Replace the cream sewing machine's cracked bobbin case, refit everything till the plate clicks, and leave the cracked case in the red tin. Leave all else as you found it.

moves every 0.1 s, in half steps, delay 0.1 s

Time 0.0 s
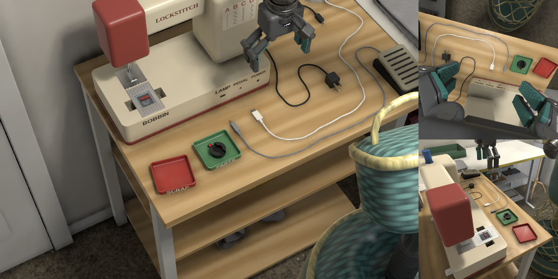C554 R529779509500600501409500458112e638686474

hold
R484504499502500502500
R459510499505498503496
R433516500507498503500
R414520499511498504494e424494507
R406522498511498506500e418496506
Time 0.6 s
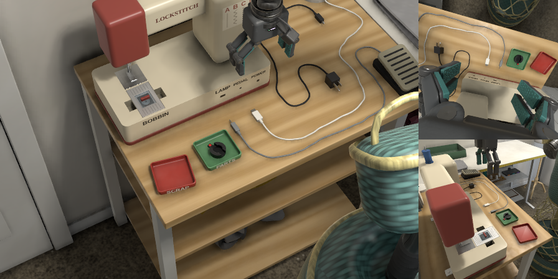C554 R518782509498600505410500457105e630685475

R404524499511498506494e413496501
R404524499513498506500e412498497
R404524499514498508494e414502497
R406522498512498508500e416502494
R407522500512498508493e413504493
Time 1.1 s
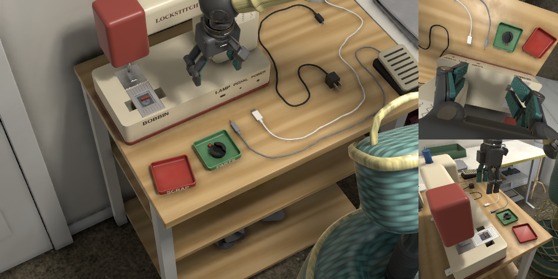C554 R492788509493599515410500456088e606684475

R404524499512496508500e413508489
R402524499512496508494e412512487
R405524500513498506500e412516487
R407528502513498506494
R419536504509498506500
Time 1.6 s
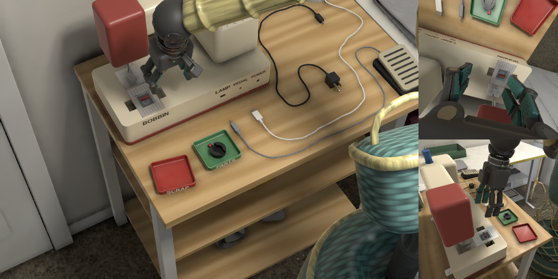C554 R466795509487596525412501453070e582687473

R436540507507498507497
R459536509505498505500
R479530510
R493518507502500502500
R497508505
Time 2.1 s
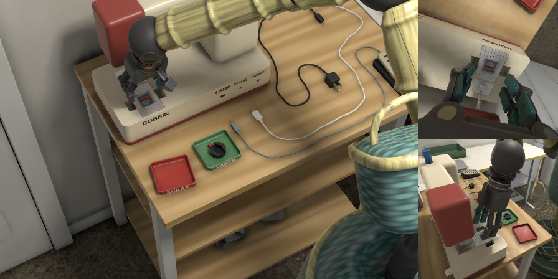C554 R453805511484594530412500452063e565693471

hold
R500500500
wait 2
R500502500
R499514506e495510509
R498526511e490516512
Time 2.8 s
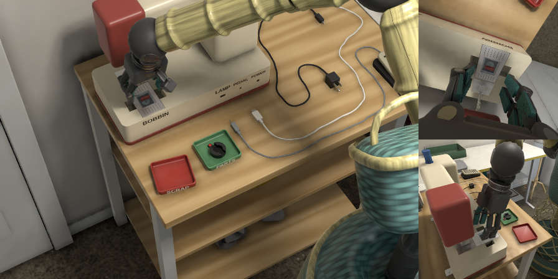C554 R453805511484594530412500452063e565693471

R496530511e488516510
R497526509e487512508
R499522504e489510504
R500520502500502500500e490508502
R500512500e494504501
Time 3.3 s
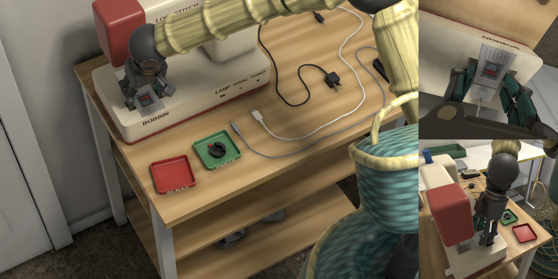C554 R452812514484594530412500452063e562697474

Re498500500
hold
R500500500500500500482
hold
hold
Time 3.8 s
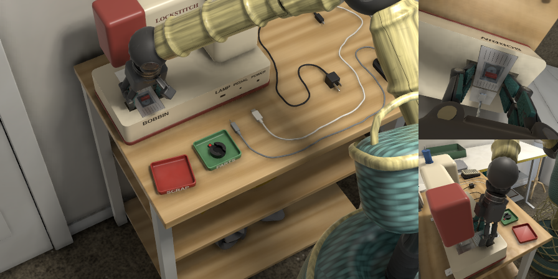C554 R452814514484594530412500453063e562698474

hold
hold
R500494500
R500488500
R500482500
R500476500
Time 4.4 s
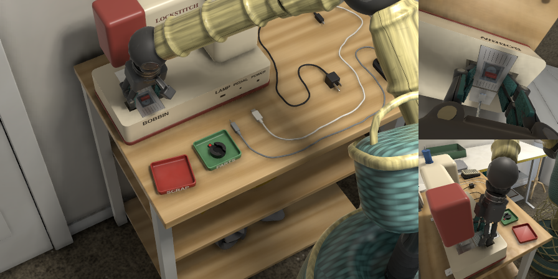C554 R452814514484594530412500453056e562697474

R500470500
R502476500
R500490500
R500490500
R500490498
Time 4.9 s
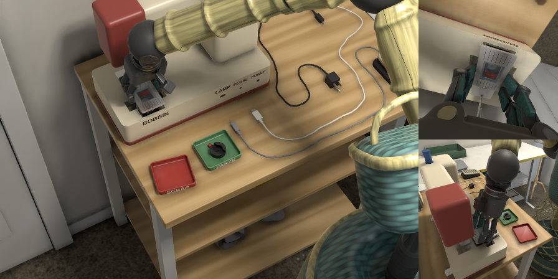C554 R452809514484594530412500453058e563696473

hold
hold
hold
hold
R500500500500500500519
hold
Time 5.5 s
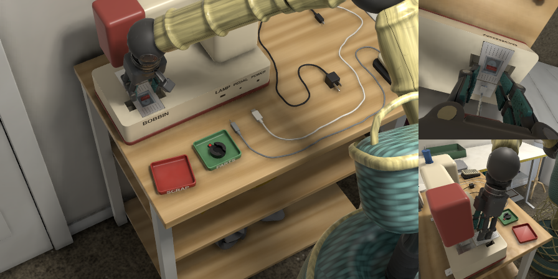C554 R452808514484594530412500453045e564695473

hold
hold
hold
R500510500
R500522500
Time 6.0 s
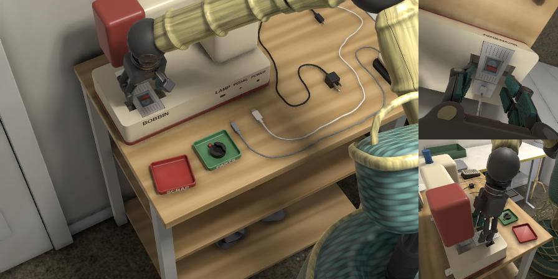C554 R452808514484594530412500453064e564696473

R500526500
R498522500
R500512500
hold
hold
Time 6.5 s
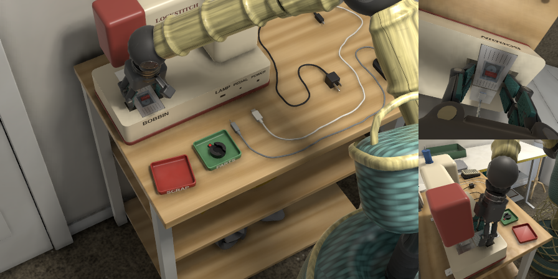C554 R452813514484594530412500453064e561697473

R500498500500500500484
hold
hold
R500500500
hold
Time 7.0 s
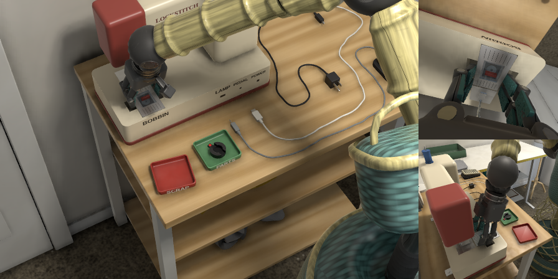C554 R452813514484594530412500453057e561697473

R500496500
R500492500
R500486500
R500484500
R500484500
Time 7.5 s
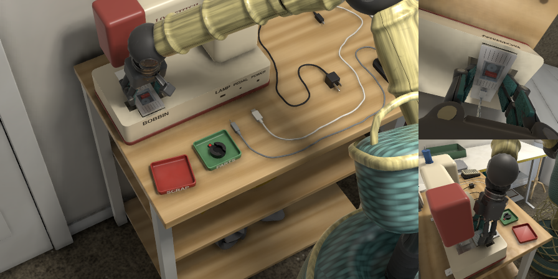C554 R452811514484594530412500453056e562697473

R500484498
R500488498
R500494500
hold
R500498500
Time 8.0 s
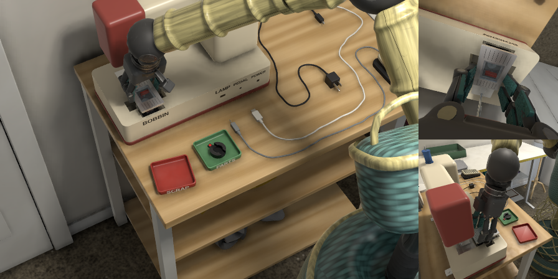C554 R452808514484594530412500453056e563695472

hold
hold
R515500505500514500500e501494494
R533500513500528500500e501486484
R541500515500532500500e500482478
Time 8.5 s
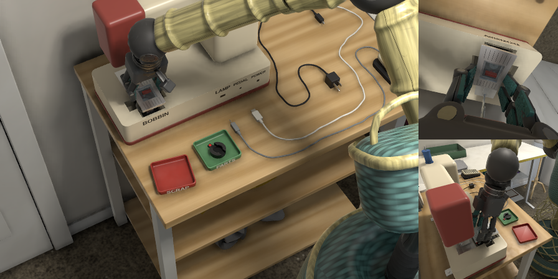C554 R455808515486594531408500460056e563695472

R541500515500534498500e498484478
R541500515500536498500e496486478
R542500517500536498500e496486478
R542500517500536500500e497488482
R540500521500534500500e496492487
